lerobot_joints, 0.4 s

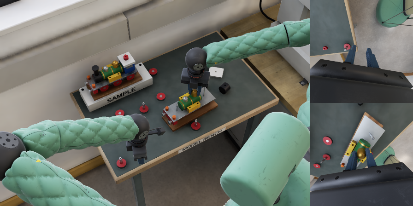R joints 92 67 -108 119 -98 75 109, 646 -372 135, 0 0 -100, -83 -56 0, 26. L joints 116 22 -130 127 93 -53 151, 555 11 172, 1 0 -100, -82 58 -1, 31. Torso joints 797. Base. Camera -73 438 1552, 45 -37 -81, -67 -74 -4
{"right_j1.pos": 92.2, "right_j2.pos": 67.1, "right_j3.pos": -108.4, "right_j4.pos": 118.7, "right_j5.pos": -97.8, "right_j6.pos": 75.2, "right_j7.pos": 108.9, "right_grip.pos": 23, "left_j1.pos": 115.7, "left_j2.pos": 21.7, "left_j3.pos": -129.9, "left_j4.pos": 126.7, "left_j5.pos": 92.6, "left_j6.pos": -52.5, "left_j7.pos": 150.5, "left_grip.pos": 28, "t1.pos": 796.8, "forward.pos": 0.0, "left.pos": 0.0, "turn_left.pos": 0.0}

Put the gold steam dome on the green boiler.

{"right_j1.pos": 91.4, "right_j2.pos": 66.9, "right_j3.pos": -107.5, "right_j4.pos": 118.5, "right_j5.pos": -97.8, "right_j6.pos": 75.5, "right_j7.pos": 148.1, "right_grip.pos": 37, "left_j1.pos": 115.7, "left_j2.pos": 21.7, "left_j3.pos": -129.9, "left_j4.pos": 126.6, "left_j5.pos": 92.7, "left_j6.pos": -52.5, "left_j7.pos": 150.4, "left_grip.pos": 28, "t1.pos": 796.5, "forward.pos": 0.0, "left.pos": 0.0, "turn_left.pos": 0.0}
